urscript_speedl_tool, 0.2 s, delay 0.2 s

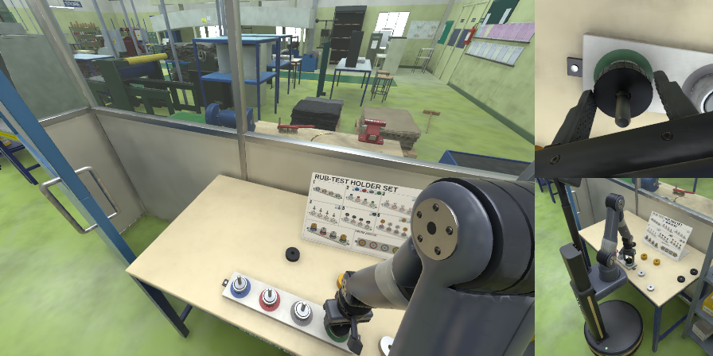R 212 698 205, 0 100 0, -100 0 -7, 65. Base. Camera 753, 0 61 80, 100 0 0

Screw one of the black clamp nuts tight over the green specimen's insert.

speedl(in_tool([-0.003, 0.001, 0.002, -0.03, -0.01, -2.01]), a=5)
rq_move(105)
set_base([0.000, 0.000, 0.00])
